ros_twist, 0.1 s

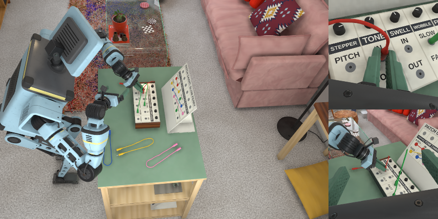R 438 -133 1112, 48 84 -27, 87 -40 29, 110. L 590 96 822, 66 -37 -65, -49 -87 0, 10. Base. Camera 464 -1159 2350, 13 58 -81, 99 -11 8

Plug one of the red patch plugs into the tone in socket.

right_twist: {linear: {x: 0.000, y: 0.000, z: 0.000}, angular: {x: 0.00, y: 0.00, z: 0.00}}
right_gripper: {position: 0.110}
left_twist: {linear: {x: 0.001, y: -0.001, z: 0.021}, angular: {x: 0.00, y: 0.00, z: 0.00}}
left_gripper: {position: 0.000}
cmd_vel: {linear: {x: 0.000, y: 0.000}, angular: {z: 0.00}}
